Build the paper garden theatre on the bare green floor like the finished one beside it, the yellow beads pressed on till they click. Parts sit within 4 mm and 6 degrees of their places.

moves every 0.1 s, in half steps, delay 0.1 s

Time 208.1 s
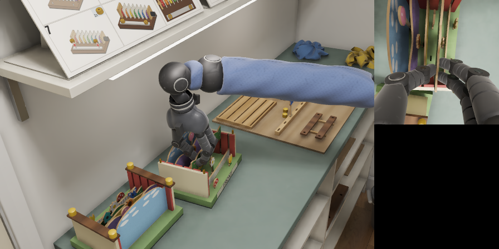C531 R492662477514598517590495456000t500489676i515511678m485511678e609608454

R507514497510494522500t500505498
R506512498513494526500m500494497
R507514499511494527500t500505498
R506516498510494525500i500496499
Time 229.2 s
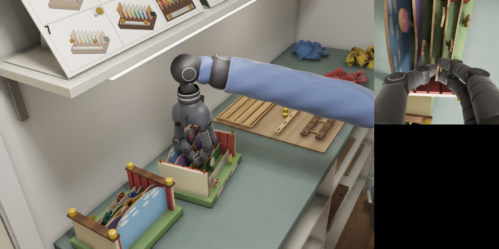C531 R491666482503600498591496458000t500489676i515511677m485510678e604612433

R503502500
R503502497
R503506497
hold
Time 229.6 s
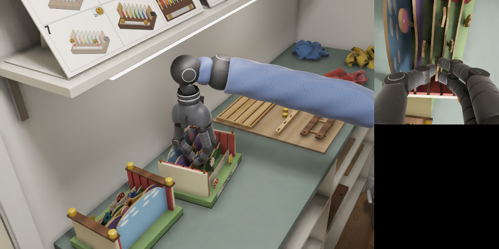C531 R491666482503600498591496458000t500489676i515512677m485510678e604612434

hold
hold
R503498497
R503490497
R503490497500498500500
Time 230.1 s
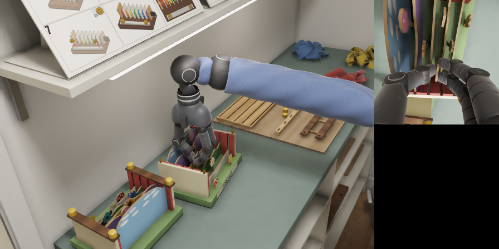C531 R491666482503600498591496458000t500489676i515512677m485510678e604612434

R502490499499496498500
hold
hold
R503498497
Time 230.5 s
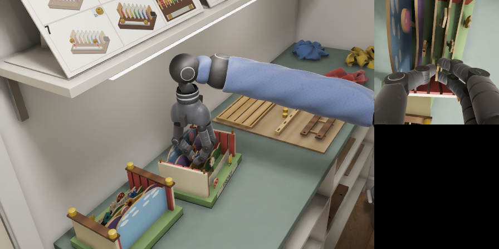C531 R491665482504600498591495460000t500489676i515512677m485510678e603611434

hold
R502500499
R502502499
R503504497
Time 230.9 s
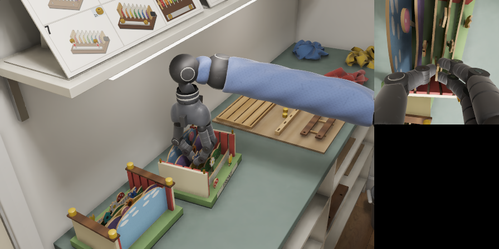C531 R491666482504600498591495460000t500489676i515512677m485510678e603611434

R503504497
R503506497
hold
hold
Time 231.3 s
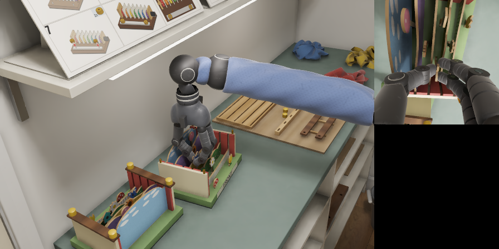C531 R491666483504600498591495459000t500489676i515512677m485510678e603611435

R503498497
R505490496e504502505
R506490495e505504503
R508490494501498502500e503500503
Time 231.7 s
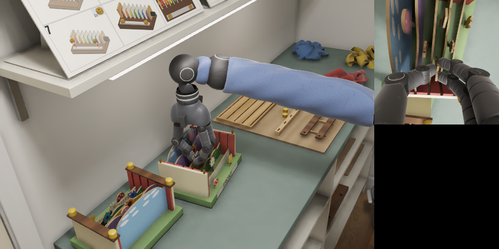C531 R491666482504600498591495460000t500489676i515512678m485510678e604612434

hold
hold
R502498499
R502500499
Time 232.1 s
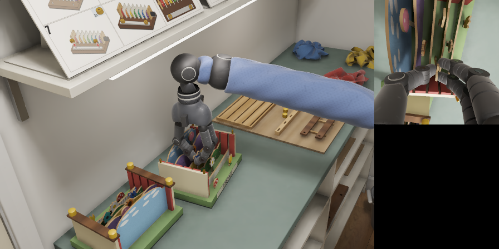C531 R492665482504600498592496460000t500489676i515512678m485510678e605612433

R502502499
R503502497
R503502497
R503504497
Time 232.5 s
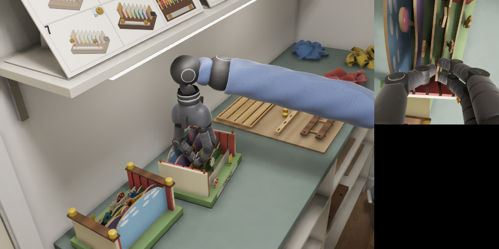C531 R491666482504600498592496460000t500489676i515512678m485510678e605612434

hold
hold
R503496497
R503490497
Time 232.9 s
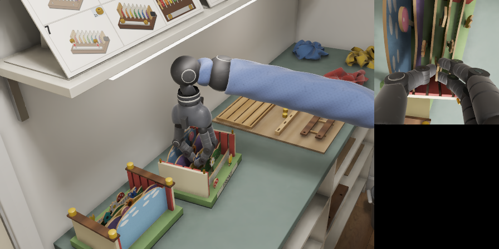C531 R491667482504600498592496460000t500489676i515512678m485510678e605612434

R502490499
R502490499502500499500
hold
hold
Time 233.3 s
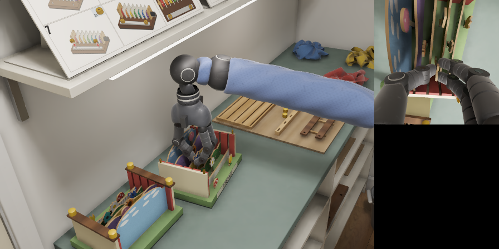C531 R491666482504600499592495460000t500489676i515512678m485510678e605612434

R503498500
R503500500
R502502499
R502502496
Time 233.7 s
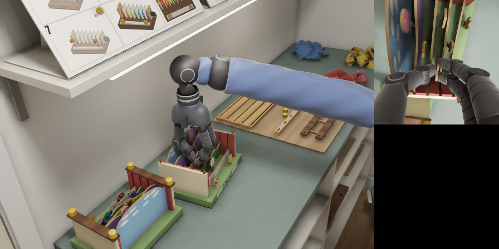C531 R491666483504600499592495460000t500489676i515512678m485510678e605612434

R503506497
R503508497
R503508497
hold
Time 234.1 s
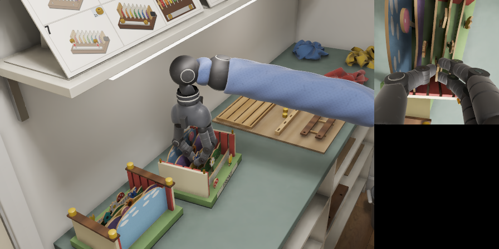C531 R491666482504600499592496460000t500489676i515512677m485510678e604612435

hold
hold
R503498497
R503492497
R503490497498498501500
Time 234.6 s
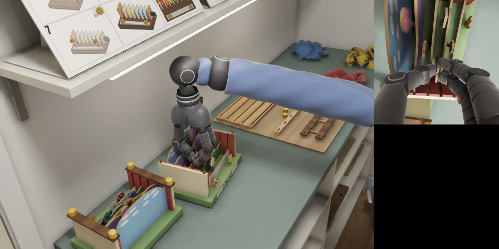C531 R491667482504600499592495460000t500489676i515512677m485510678e604612435

R502490496495496504500
hold
hold
R503496497
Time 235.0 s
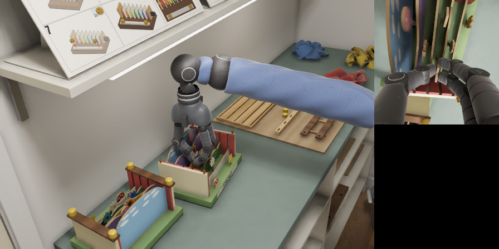C531 R491666482503600497592496462000t500489676i515512678m485510678e604612433

R503498500
R503502500
R502502499
R503504497
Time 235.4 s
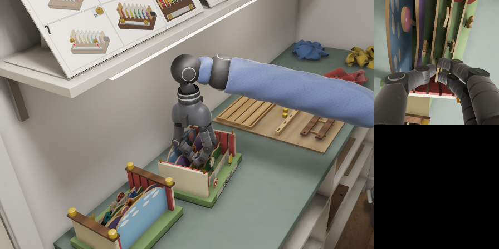C531 R491666482503600497592496462000t500489676i515512678m485510678e604612434

R503506497
hold
hold
R502498496
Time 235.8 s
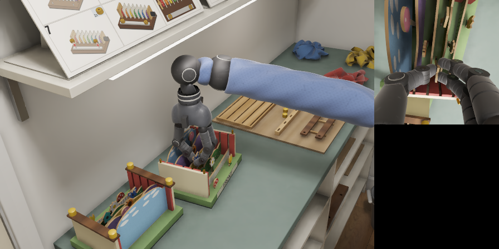C531 R491667482503600497592496462000t500489676i515512677m485510678e604612434

R502492496
R502490499498498501500
R501490502498496501500
Rt500505498i500495499m500495498
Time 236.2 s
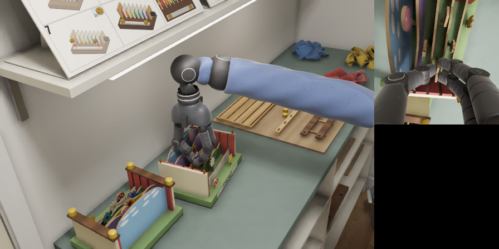C531 R491666483503600496593496463000t500489676i515512678m485510678e604612433

R504494499
Ri500495498
R503498497
R502502499
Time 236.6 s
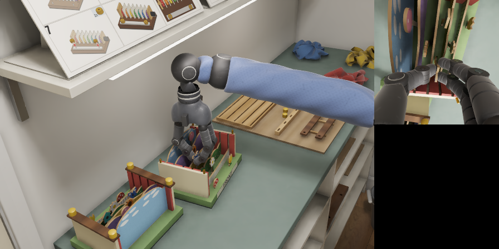C531 R491666483503600496593496463000t500489676i515512678m485510678e604612433

R502504499
R502504499
R503506497t500507497i500494498m500494498
Rt500508497
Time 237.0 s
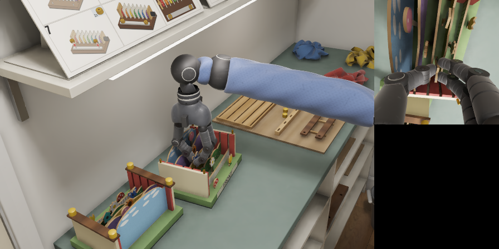C531 R491667483503600496593496464000t500489676i515512678m485510678e604611434

Rt500509496i500493497m500493497
hold
hold
R503494495t500508497
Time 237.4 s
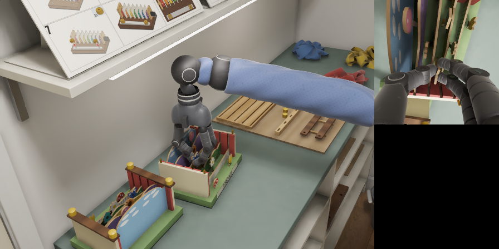C531 R491667483503600496593496464000t500490676i515511677m485509677e604611434

R505490496
R503488497500494503500
R504488499500488503500t500506498i500496499m500496499
R506492501498486501500t500505498
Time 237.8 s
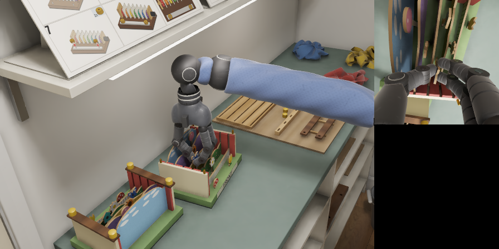C531 R491667483502600496594497465000t500489676i515511677m485509677e604612434

R506496501498490501500
R504498499498494501500i500495498
hold
R502498496
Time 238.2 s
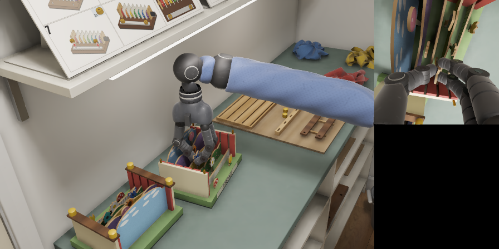C531 R491666483501600495596497472000t500489676i515512678m485509678e604611433

R503498497
R503498497
hold
hold
Rt500506497i500494498m500495498
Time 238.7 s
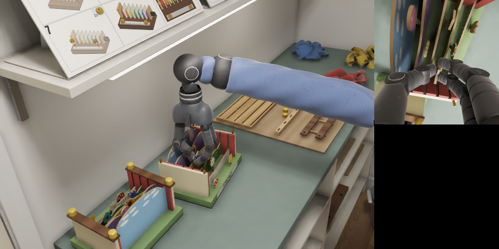C531 R491667483501600495596497472000t500489676i515512678m485509678e604612433

R503496497501500502500t500508496i500493497m500494497
R506494498504498505500i500492497m500493497
R509494495505496509500t500506498i500494498m500495498
R512494493504498512500t500505498i500495498m500496498
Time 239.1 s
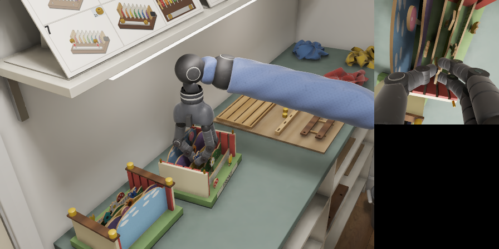C531 R492666483499600497596500473000t500490676i515511678m485509677e605613433

R512498493505500509500
R508498494503500507500m500496499
hold
R504500499501500502500
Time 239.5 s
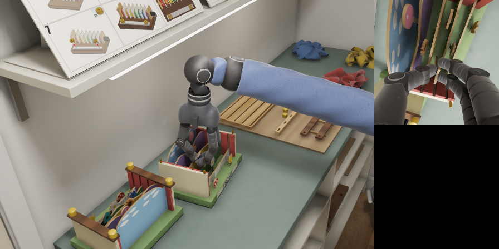C531 R493667482493600499596507474000t500489676i515512678m485509678e610617431

hold
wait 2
R503496497
hold
R502496496
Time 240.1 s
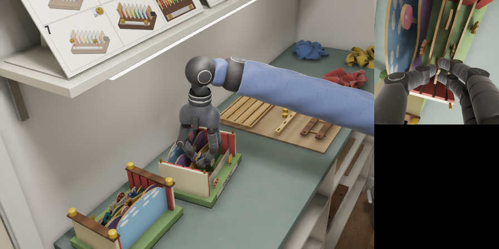C531 R493667482493600500596507474000t500489676i515511678m485509678e611618431

R501496494
hold
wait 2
R502496499
R503498497
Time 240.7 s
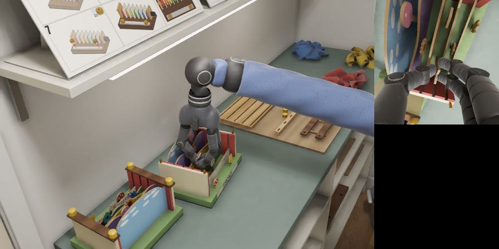C531 R493667482493600500596507474000t500489676i515511678m485509678e611618431

R503500497
R503500497
R502500499
hold
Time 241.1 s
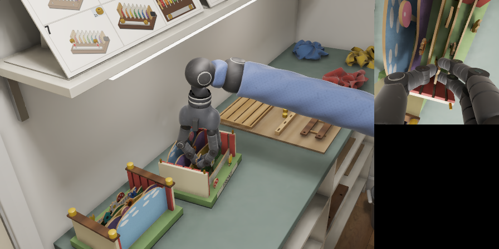C531 R493668482493600500596507474000t500489676i515511678m485509678e611618431

R503498497
R503498497
hold
hold
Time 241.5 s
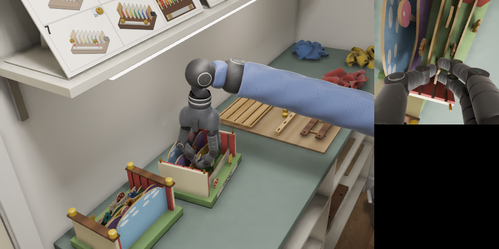C531 R493668482493600500596507474000t500489676i515512678m485509678e611618431

Rt500504498i500496498m500497498
Rt500501500i500499500m500499500
Rt500499500i500501500m500501500
Rt500498500i500502500m500502500
Rt500496500i500503500m500503500
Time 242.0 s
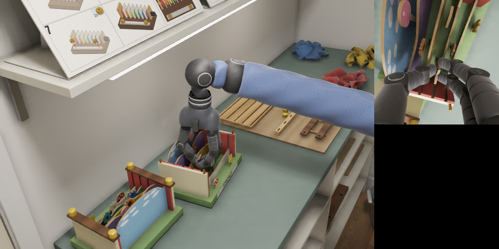C531 R493668482493600500596507474000t500489676i515512678m485510678e611618431

Rt500495500i500504500m500504500
Rt500493501i500505500m500506500
Rt500492501i500502500
Rt500492502m500503500
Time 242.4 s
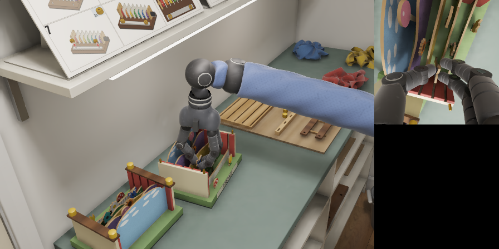C531 R493668482493600500596507474006t500487675i515516678m485514678e611618431

Rt500491502
Rt500491503
R502496499t500491503
R503496497t500490503
R503494497t500490503
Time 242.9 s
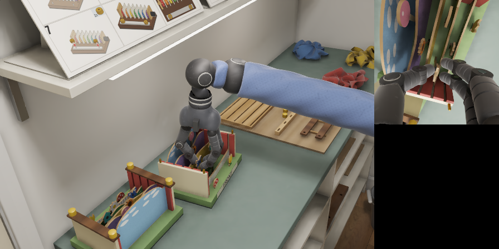C531 R493668481493600500596507474010t500485675i515517678m485517678e611618431

R503492497t500490503
R500488500t500491503
R496486501497500497500
R494486502496500495500t500492503
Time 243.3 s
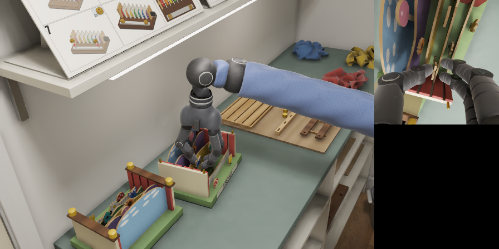C531 R494667481493600500596507474015t500479677i515517678m485517678e610618430

R494488502497500493500t500502500
R496490501497500493500t500506499
R494488502497500493500t500507498
R496490501497500493500
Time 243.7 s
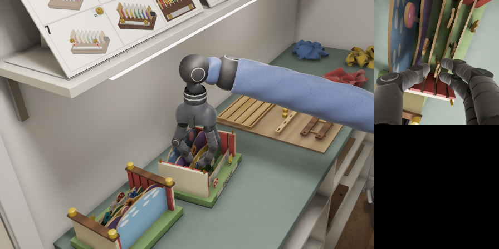C531 R492666482498600497596501474017t500477678i515517678m485517678e606614431

R496494501498500494500
R497494500
hold
hold
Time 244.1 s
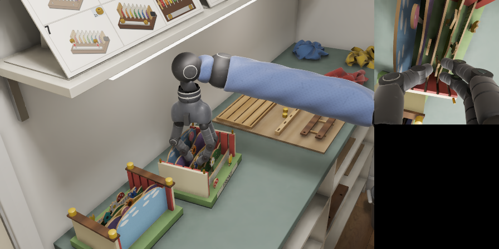C531 R491665483502600495596497474013t500481677i515517678m485517678e603611433

hold
hold
R503482497
R504468499
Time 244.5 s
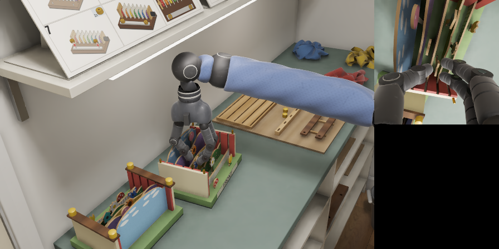C531 R491665483502600495596497474013t500481677i515517678m485517678e603611433

R511464501
R522472505t500496500i500504500m500505500
R544486513501502502500t500494500i500506500m500507500
R566498524504506505500i500506500
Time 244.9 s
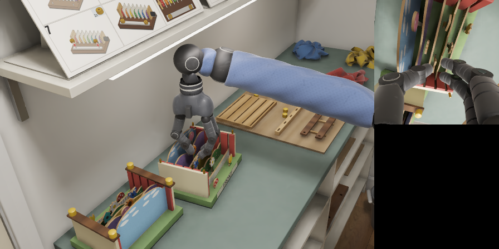C531 R493660483501600495596497473014t500481677i515518678m485517678e602611430

R590506533504508505500
R605506539505508506500
R612502541505508506500e562552478
R616498545505508503500
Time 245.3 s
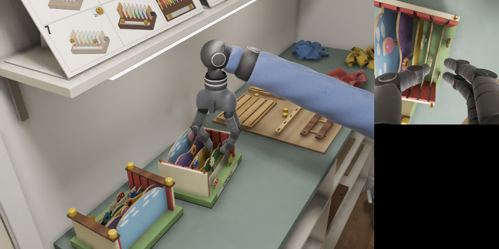C531 R512661491496600498595503468025t500475677i515523678m485523678e615624421

R614500552504508502500
R610506560504510502500
R605512567503510500500
R602516572502510499500
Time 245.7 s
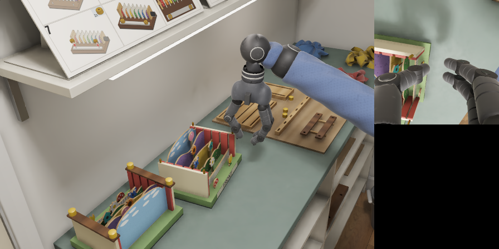C531 R535662503493600501592507462026t500475677i515523678m485524678e625631417

R595516577500510497500
R594518579500510497500
R591516578500510497500
R595518577499512496500
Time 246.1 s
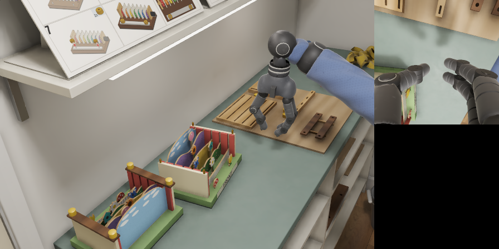C531 R553666517494600501590506456026t500475677i515523678m485524678e629633421

R595518577501512494500
R593518577501510494500
R593516577501510494500
R594516576499510496500
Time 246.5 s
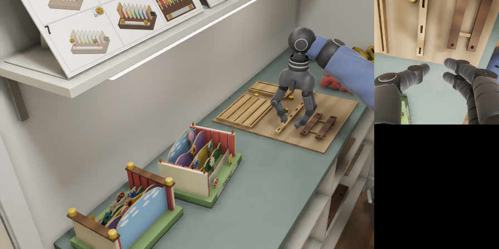C531 R572670533496600501586504449026t500475677i515523678m485524678e635634429

R584518569499510496500
R569522555499508496500
R544524536
R523526515502502499500
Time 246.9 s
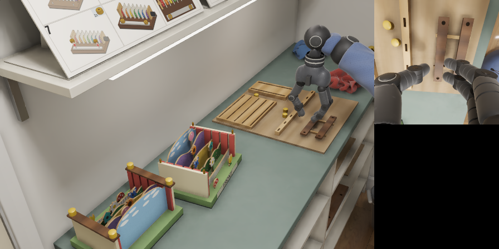C531 R589675548499600500583500444026t500475677i515523678m485524678e642635438

R508518504
hold
hold
hold
